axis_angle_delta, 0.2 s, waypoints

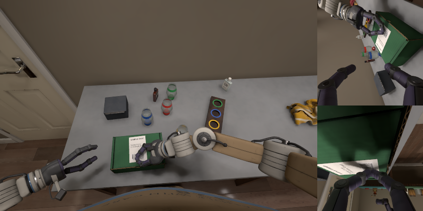R 281 69 953, 10 70 -71, -99 14 0, 0, tips 0 -5 145, 0 7 147. L 272 222 1049, 54 -77 -34, -20 28 -94, 59, tips 0 38 146, 0 -38 147. Base. Head -4 54. Camera 85 -3 1586, 58 -4 -81, -7 -100 0

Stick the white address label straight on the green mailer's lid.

right position: 0.0 0.0 0.8; rotation: -0.86 0.48 0.14 0.3; thumb: 0.0 0.8 -0.4; index: 0.0 -1.3 -0.7
left position: 0.0 0.0 0.0; gripper: 5.9; thumb: 0.0 0.0 0.0; index: 0.0 0.0 0.0
base: 0.0 0.0 0.0
